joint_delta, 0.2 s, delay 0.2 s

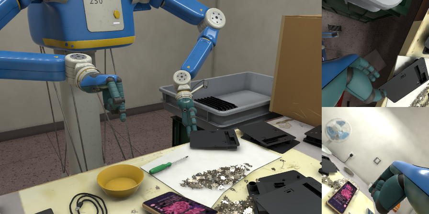R joints 9 59 -45 126 -35 -64 91, 540 -252 924, 66 -10 -75, 74 -12 67, 0, tips 21 44 80, 17 46 124, 6 43 74. L joints 42 56 -100 109 -28 -35 -88, 463 109 761, 74 -66 -9, 2 -12 99, 34, tips 15 -22 124, 21 -71 125, 4 -71 125. Torso joints 652. Base. Camera 1022 -606 1155, -67 66 -33, 70 71 0

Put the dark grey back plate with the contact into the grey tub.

Rt501500500i500501501m500500500 L524471497477536500490499t500500500i500501500m500499500 B500500500
